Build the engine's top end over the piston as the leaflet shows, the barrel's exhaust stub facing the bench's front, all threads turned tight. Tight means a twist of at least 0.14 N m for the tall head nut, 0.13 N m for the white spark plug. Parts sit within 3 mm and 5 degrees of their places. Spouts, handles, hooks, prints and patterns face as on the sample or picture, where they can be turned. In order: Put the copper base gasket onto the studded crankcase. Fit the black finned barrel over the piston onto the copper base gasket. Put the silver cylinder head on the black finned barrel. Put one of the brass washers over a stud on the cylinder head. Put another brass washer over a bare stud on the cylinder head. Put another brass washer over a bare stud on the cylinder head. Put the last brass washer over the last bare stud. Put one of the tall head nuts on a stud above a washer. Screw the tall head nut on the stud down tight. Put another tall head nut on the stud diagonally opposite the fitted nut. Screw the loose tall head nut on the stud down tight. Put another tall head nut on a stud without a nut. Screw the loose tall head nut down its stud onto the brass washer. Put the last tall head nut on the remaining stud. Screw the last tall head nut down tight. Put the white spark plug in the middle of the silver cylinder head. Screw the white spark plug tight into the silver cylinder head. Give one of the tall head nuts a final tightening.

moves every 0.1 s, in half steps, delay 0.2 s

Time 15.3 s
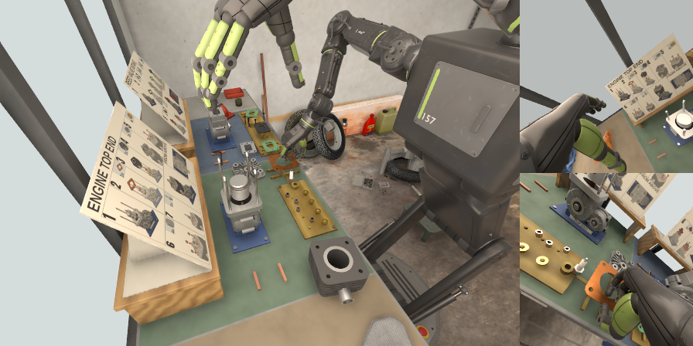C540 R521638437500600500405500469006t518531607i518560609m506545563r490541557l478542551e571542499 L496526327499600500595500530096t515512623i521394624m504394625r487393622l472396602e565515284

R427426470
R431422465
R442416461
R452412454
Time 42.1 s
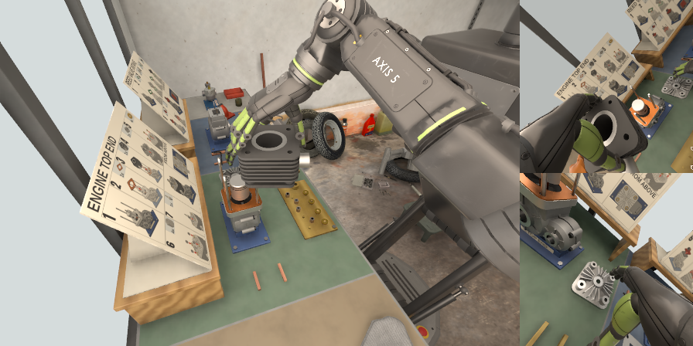C540 R481635434500600501407500462096t515475616i521619617m504619618r487619614l472616593e559565492 L498563352501600500600499501096t515511623i521389620m504390624r488390620l472396603e555538288

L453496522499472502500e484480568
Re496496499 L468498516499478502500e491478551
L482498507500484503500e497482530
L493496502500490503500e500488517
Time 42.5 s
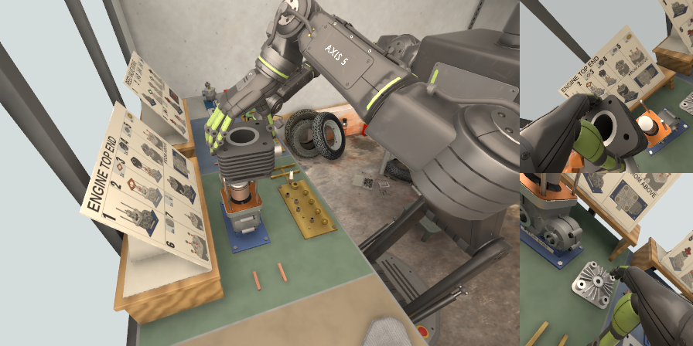C540 R481635434500600500407500462096t515475616i521619617m504619618r487619614l472616593e558564492 L486564358501600500597499524096t515511623i521389620m504390624r488390620l472396603e551534301

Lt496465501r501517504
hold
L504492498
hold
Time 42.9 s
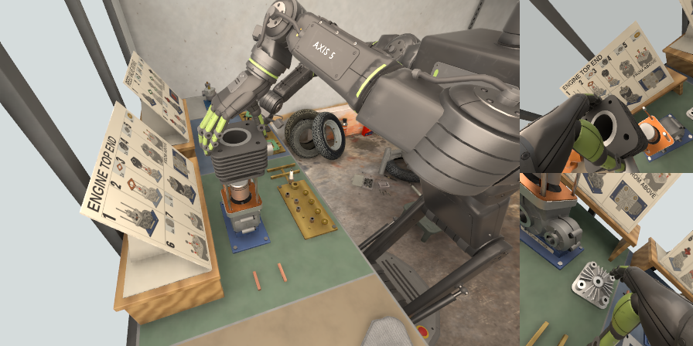C540 R481635434500600500407500462096t515475616i521619617m504619618r487619614l472616593e558563492 L484565359500600500595500530096t515511623i521389620m504390624r488390620l472396603e551533303

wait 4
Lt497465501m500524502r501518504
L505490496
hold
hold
